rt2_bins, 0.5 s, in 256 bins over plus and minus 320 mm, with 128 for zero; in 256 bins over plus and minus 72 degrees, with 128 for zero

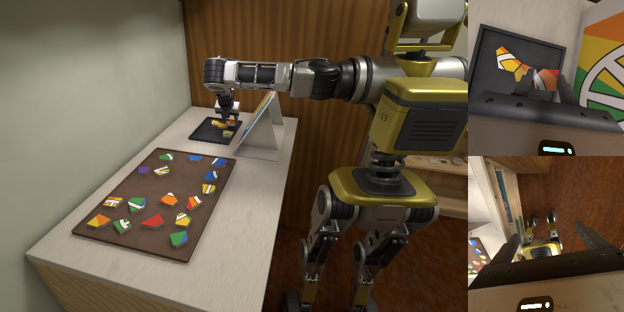R 321 -118 1257, 0 0 -100, 0 -100 0, 110. L 467 502 915, 51 -10 -85, -20 -98 0, 47. Base. Camera -667 423 1441, 84 5 -54, 5 -100 0

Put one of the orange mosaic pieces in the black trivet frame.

0 128 128 128 128 128 128 0 133 124 125 128 128 125 169 128 128 128
